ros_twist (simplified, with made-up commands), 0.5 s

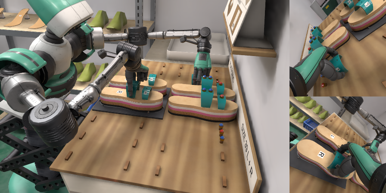R 438 1 100, -1 0 -100, 2 100 0, 56, tips 16 10 125, 24 82 125, 6 82 125, -10 43 56, -22 42 51. L 684 235 41, -1 0 -100, 0 100 0, 57, tips 15 -11 124, 24 -82 126, 7 -83 125, -10 -41 57, -22 -40 52. Base. Camera 666 -846 581, -18 84 -51, 98 21 0

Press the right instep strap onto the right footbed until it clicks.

right_twist: {linear: {x: 0.000, y: 0.001, z: -0.017}, angular: {x: 0.00, y: 0.00, z: 0.00}}
right_gripper: {position: 0.041}
right_thumb: {thumb_x: 0.000, thumb_y: 0.000, thumb_z: 0.000}
right_index: {index_x: 0.000, index_y: 0.000, index_z: 0.000}
right_middle: {middle_x: 0.000, middle_y: 0.000, middle_z: 0.000}
right_ring: {ring_x: 0.000, ring_y: 0.000, ring_z: 0.000}
right_little: {little_x: 0.000, little_y: 0.000, little_z: 0.000}
left_twist: {linear: {x: 0.000, y: 0.000, z: -0.001}, angular: {x: 0.00, y: 0.00, z: 0.00}}
left_gripper: {position: 0.042}
left_thumb: {thumb_x: 0.000, thumb_y: 0.000, thumb_z: 0.000}
left_index: {index_x: 0.000, index_y: 0.000, index_z: 0.000}
left_middle: {middle_x: 0.000, middle_y: 0.000, middle_z: 0.000}
left_ring: {ring_x: -0.001, ring_y: -0.002, ring_z: -0.002}
left_little: {little_x: -0.001, little_y: -0.003, little_z: -0.002}
cmd_vel: {linear: {x: 0.000, y: 0.000}, angular: {z: 0.000}}
